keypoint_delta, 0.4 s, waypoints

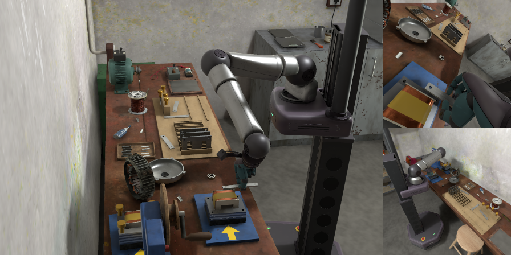R 178 904 1307, 0 100 -8, -12 8 99, 7, tips 18 31 107, 18 61 109, 6 45 63, -10 43 56, -22 42 51. Base. Camera 994, 1 46 89, 100 -2 0

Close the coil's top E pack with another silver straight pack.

R488536510503495482504498468t500503498i501496498m500500501r500500500l501500501 B500500500
